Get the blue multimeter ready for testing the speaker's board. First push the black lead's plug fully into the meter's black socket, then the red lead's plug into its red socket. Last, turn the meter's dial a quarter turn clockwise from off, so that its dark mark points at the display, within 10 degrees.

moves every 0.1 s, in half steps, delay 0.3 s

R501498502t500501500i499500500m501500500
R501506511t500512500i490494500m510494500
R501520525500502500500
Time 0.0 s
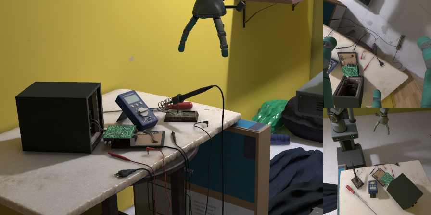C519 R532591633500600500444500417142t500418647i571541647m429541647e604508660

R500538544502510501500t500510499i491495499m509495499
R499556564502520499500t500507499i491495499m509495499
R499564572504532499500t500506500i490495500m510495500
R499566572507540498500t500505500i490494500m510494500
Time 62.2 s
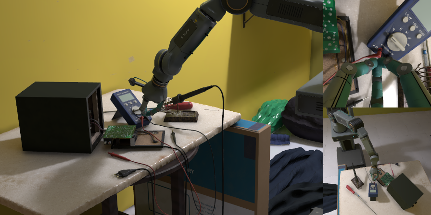C519 R479670719463585538559490580000t500494647i506504647m494503647e559563688

Rt500503498i496498497m505498497
R501500502t500498499i501500499m500501498
R498504506t500492499i506504499m494504499
R495510509t500491500i508505500m492505500
R492514512
R492520514
R490520514
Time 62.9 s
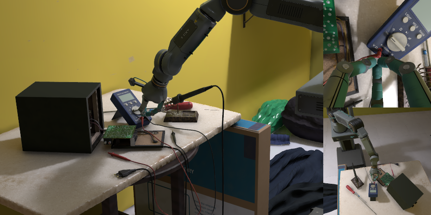C519 R479671719463585538560490580006t500488646i509505646m491505646e559564689

R490518512i500499500
R493512510i500499500
hold
Rm500500499
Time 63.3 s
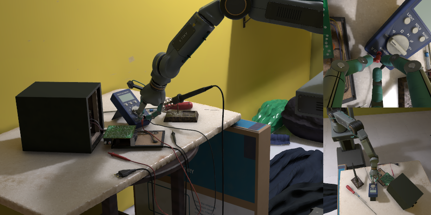C519 R477674721464585538560490580018t500483647i515509647m485509647e559568690

hold
hold
R500496500t500503499i496498499m503498499
R499496502499500498500t500512495i485492492m514492493
R497494503497500495500t500504498i494497497m505497498
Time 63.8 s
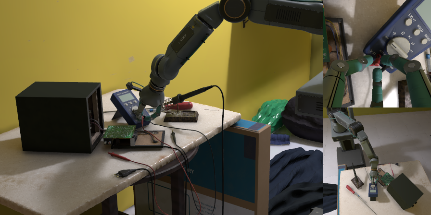C519 R476675722463585538559490580018t500483647i515508647m486509646e558570691

R494492507496502493500t500511494i486492491m514492491
R492490508496502493500
R492490506496502493500t500508496i490495494m511494494
R495492505t500510495i489494493m512493493
R497492503t500511495i487493492m513492492
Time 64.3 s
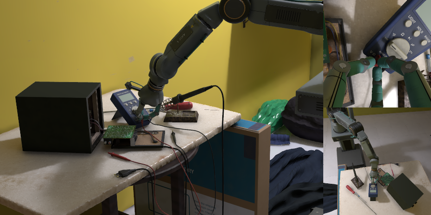C519 R476675723465586538560489580005t500488644i508504644m491506644e558571691

Rt500511494
hold
Rt500511494i486493491m514491491
Ri487493491m513491491
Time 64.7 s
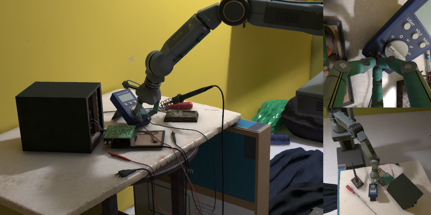C519 R475674723469588536560489579004t500489644i508504644m491506644e558573692

R499496502497500497500t500510495i488494492m512492492
R499496504491502489500
R501496504491502489500t500509495i489494493m511492493
R504496501492502492500
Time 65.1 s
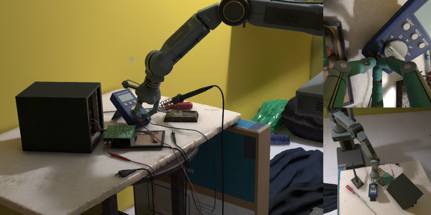C519 R474674723469588536560489579004t500489644i508504644m491505644e558573692

Ri490495494m510493494
hold
hold
R502496501
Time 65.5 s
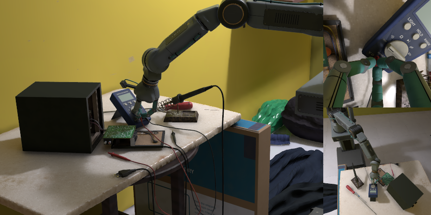C519 R474674724474591533560489579004t500489645i508504644m491505644e557576693

Rt500508496m509493494
Ri491496494
Rm508493495
hold
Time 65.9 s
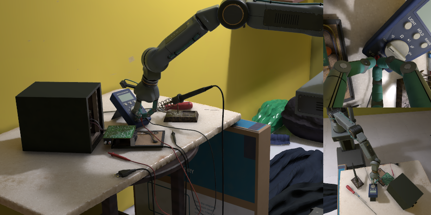C519 R475674724475591532560489579004t500489644i508504644m491505644e557576693

Rt500505498i495498497m505495497
Rt500502499i497499499m502497499
R502496501503498503500t500501500i499500500m500498500
R501496502506498508500t500500499i500501500m499499500
R499498502509498511500t500500499i501501500m499499500
R498498501509500511500t499500500i502502501
R498498499508500510500m499500501
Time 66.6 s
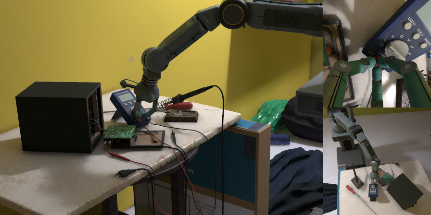C519 R474674724474591532560489579006t500488645i509505645m490505645e557576693

Rm499501501
hold
hold
Rt500499501
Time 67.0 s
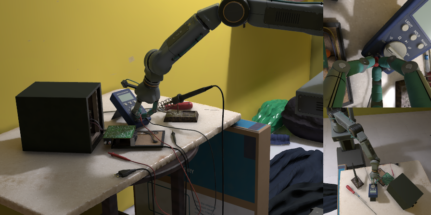C519 R474674724469588536560488579009t500487645i510506645m489506645e558574692

hold
Rt500501500i499499500m501500500
R501498502m502499499
R501496502i498499499
R502494501
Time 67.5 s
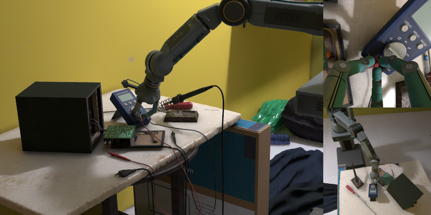C519 R474674724468587537560489579010t500486646i510506646m488506646e558573692

R504490499
R505488497i499499500
R505484495
R505486495
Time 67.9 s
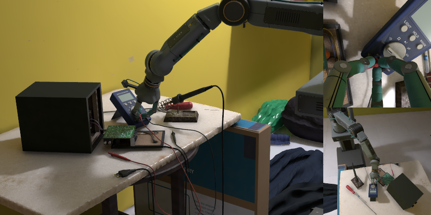C519 R474674724468587537560489579008t500487646i509506645m489506645e558573692

Rt500501500
Rt500501500m501500500
Rt500503501i499499502m501500502
Rt500503501i498499502
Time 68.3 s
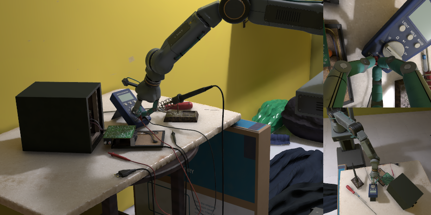C519 R474672723467587537560489579006t500488646i508505645m490506645e558571691

Rt500504501m502499501
Rt500505500i496498500m504497500
Rt500505500m505497500
R502498499t500500499m505497500
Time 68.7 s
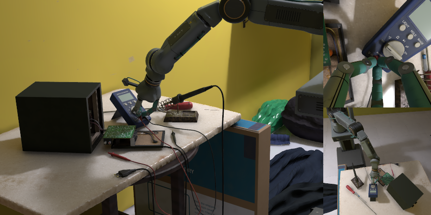C519 R474672723468587537560489579003t500491647i507504647m490506647e558571691

R502500499t500507497i491494495m507496496
R500504500t500517490i479488485m519489486
R499508502t500522488i474485480m524486481
R501510504t500521487i474485479m524486481
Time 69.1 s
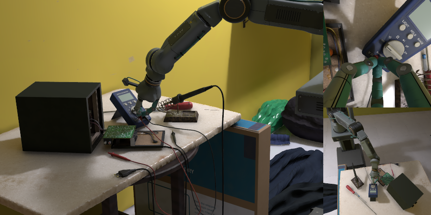C519 R475672723468587537560489579000t500492647i506504648m493504648e558571691

R500512506i473484478m524486480
Rt500521486i473484477m525485479
Rt500520487i474484479m524486481
Rm523486481
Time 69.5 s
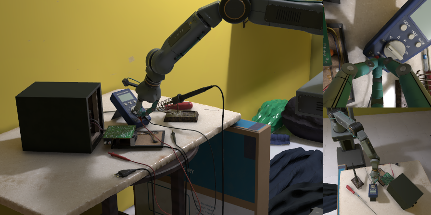C519 R474672723467587537560489579000t500495647i505504647m494504646e558571691

Rt500521487i473484478m524485480
Rt500518489i477486482m521487484
Rt500514492i481489487m516490489
R500514506t500510495i487492492m511493493
R500516508t500506497i491494495m507496496
R499520510t500507497m507495496
R501522511
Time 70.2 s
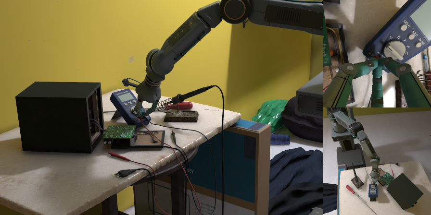C519 R474672723467587537560489579000t500495647i505504647m494504646e558571691

R501520511t500508496i489493493m509495495
Rt500507497i490494495m507495496
Rm508495496
Rt500508496i489493493m509494495
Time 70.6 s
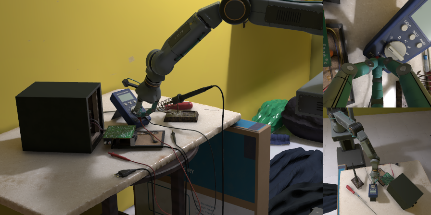C519 R474673723467587537560489579000t500494647i506504647m494504646e558572691

Rt500507497i490493494m508495495
hold
Rt500508496i489493493m509494494
R500512508i488492492m511493493
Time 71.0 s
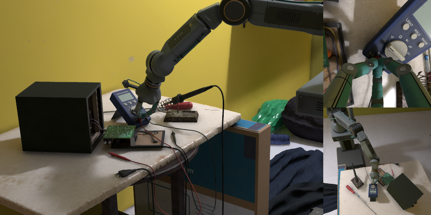C519 R474674723467587537560489579000t500495646i505504647m493505647e558573692

R500514508t500509495i487491492m512493493
R500516508t500510495i486490491m513492492
R501508504t500511494i485490490m514491491
R502500501t500512494i484489489
R504490499t500513493i483489488m515490489
R505484495i482488487m516490488
R508476494t500514492i481488486m517489488
R508472492t500515491i480487485m518489487
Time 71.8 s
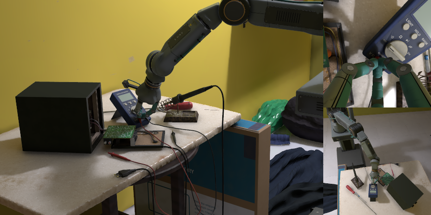C519 R474674723467587537560489579000t500495647i505504647m494504647e558573691

Rt500516490i479487484m519488486
Rt500517490i478486484m520488486
Rt500518489i477486482m521487484
Ri476485482m522487484
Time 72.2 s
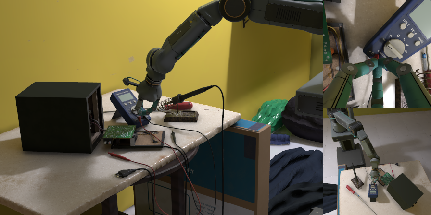C519 R475671722467587537560489579000t500495647i505504647m494504646e558570691

Ri476485481m522487483
Rt500513492i482489487m516491489
R501494504502498501500t500508494i487492490m511493492
R500490508504494499500t500496498i499499496m500500497
R500486515509488498500t500486500i511506499m489506500
R499482518511482497500t500484500i513509500m487507501
R498482522516476496500t500488501i512507502m489506502
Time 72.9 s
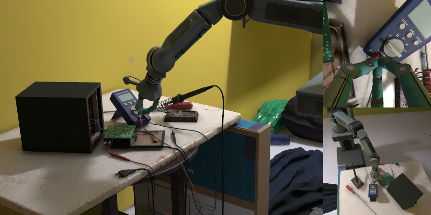C519 R475670722467587537560489579000t500494646i505504647m494504646e558568691

R497482526518474495500i506504501m495503501
R495490526519474493500t500499500i502501500
R491498525518476495500t500501500
R490508520514482495500i500499500
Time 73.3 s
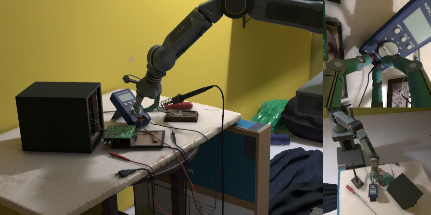C519 R475668725465585540551482584026t500478646i517511647m482510647e559567692

R491516516509488498500
R492518512m501500500
R493514510
R496508507
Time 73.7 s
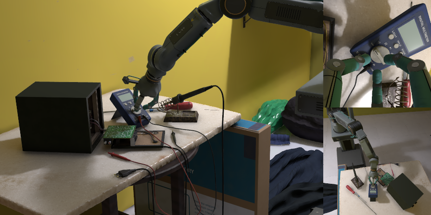C519 R473667729463582543540473587027t500479646i518511646m482511647e559568693

hold
hold
hold
Rt500501500i498499500m502498500
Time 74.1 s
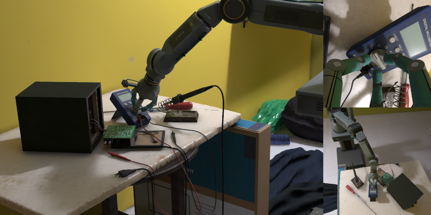C519 R472670731462582543538471588026t500479646i518511647m482511647e558572694

Rt500504500i496497500m504497500
Ri496497500m504497500
Rt500504501i496497500m504498500
Rt500504501i497498500
Rt500502499i496498498m504498498
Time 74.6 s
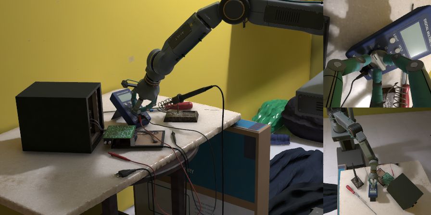C519 R472670731462582543538471588022t500480646i517510647m484509647e558572694

Rt500506496i490494494m510494494
R502498501498504501500
R502498501496510505500t500507496i488493493m511494494
R501496498490524512500t500507496i486493492m511495494
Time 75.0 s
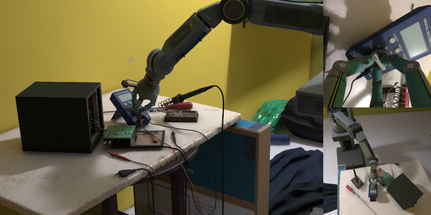C519 R472670731462582543538471588014t500485647i514508647m487507647e558572694

R501496498481540522500i486493492
R499496498470562533500t500507497
R498496499461582545500i486492492
R498496499455596552500m509498495
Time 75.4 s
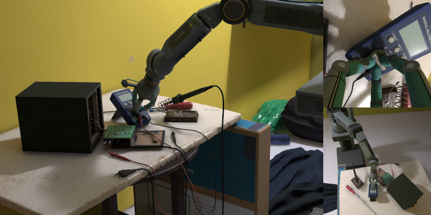C519 R472670731462582544543474586006t500488644i512507646m493502643e558572694

R498496499452602555500t500507497i484491490m511497494
R498494501452606555500t500508495i482490488m513496492
R498494501452606555500t500509495i481489488m514495492
R499494502455596550500
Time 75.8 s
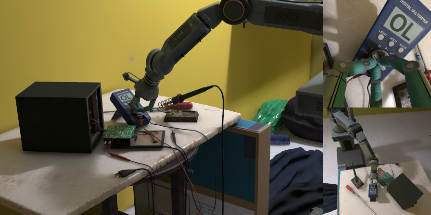C519 R471670731462582543581507558005t500490643i512507646m493501643e558573693

R499496502463582544500
R499496502475556530500i481489488
R499496502485532517500
Rt500504498i487492492m509499495
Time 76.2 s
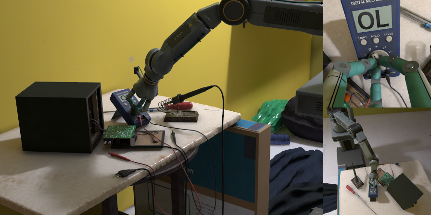C519 R470670731462582543592539507003t500491643i511506645m493500643e558573693

Rt500501500i491494495m506501498
hold
R502498501
Ri491495495m505501498
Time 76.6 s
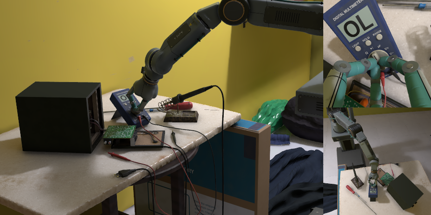C519 R470670731462582543585549480003t500491643i511507646m493500643e558573694

Rt500496501i497498497m498505500
R504496499t500487503i507504500m488510503
R507490498t500482503i513507501m483513504
R511478491t500483502i513507501m483512503
R517462482t500492500i508505501m491506501
R526444472t500498500
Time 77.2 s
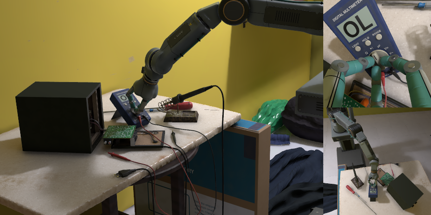C519 R470669731462582543584550480016t500482646i514508645m487506645e558573694

R535426462
R541416457
R541416457
R537428463
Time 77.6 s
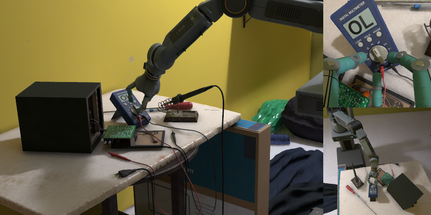C519 R473664728462582543584550480041t500471646i524514647m475514647e559567692

R525452476
hold
hold
hold
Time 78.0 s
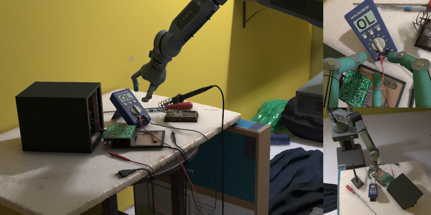C519 R479650720462582543584550480041t500471647i525515647m475514647e565550687

R502496501
hold
hold
hold
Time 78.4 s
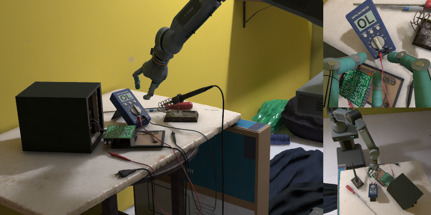C519 R480649720462582543584550480041t500471647i525515647m475514647e565549687

hold
hold
hold
hold
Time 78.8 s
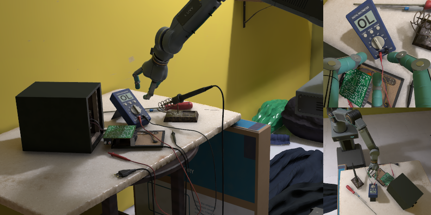C519 R480649720462582543584550480041t500471647i525515647m475514647e565549687

hold
hold
hold
hold
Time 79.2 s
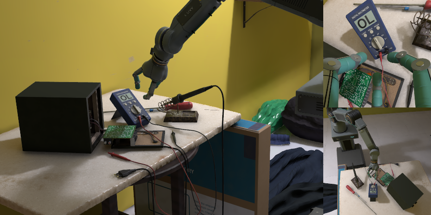C519 R480649720462582543584550480041t500471647i525515647m475514647e565549687

done
